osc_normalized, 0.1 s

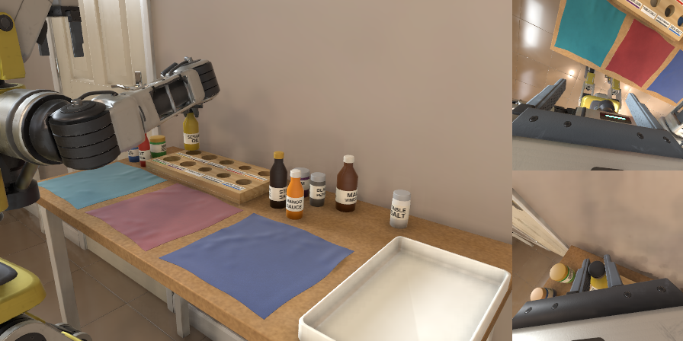R 676 68 161, 70 31 -64, 41 -91 0, 24. L 260 103 375, 0 0 -100, 0 -100 0, 110. Base. Camera -367 -769 426, 82 47 -33, 50 -87 0

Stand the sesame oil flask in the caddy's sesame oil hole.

[0.000, -0.011, -0.018, 0.000, 0.000, 0.000, 1.00, 0.000, 0.000, 0.000, 0.000, 0.000, 0.000, -1.00, 0.000, 0.000, 0.000]
